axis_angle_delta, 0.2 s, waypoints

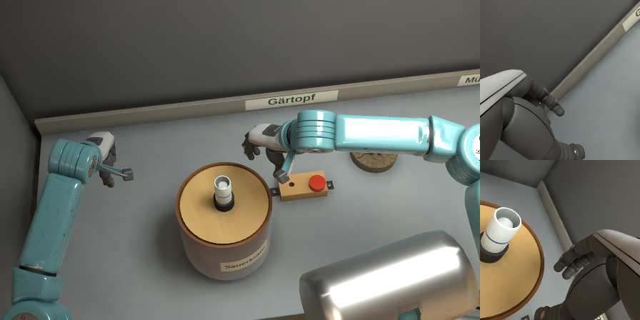R 533 94 273, -1 0 -100, 80 60 -1, 53, tips 15 13 124, 21 81 125, 4 81 126. L 571 414 265, 0 0 -100, -100 9 0, 30, tips 16 -16 124, 16 -77 126, 6 -44 74. Base. Camera -90 213 1267, 54 -6 -84, -14 -99 -2

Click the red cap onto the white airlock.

right position: 2.8 -6.1 -7.5; rotation: 0.03 -0.01 -1.00 6.9; gripper: 5.3; thumb: 0.0 0.0 0.0; index: 0.0 0.0 0.0; middle: 0.0 0.0 0.0
left position: 0.0 0.0 0.1; rotation: -0.46 -0.30 -0.84 0.4; thumb: 0.0 0.0 0.0; index: 0.0 0.0 0.0; middle: 0.0 0.0 0.0
base: 0.0 0.0 0.0
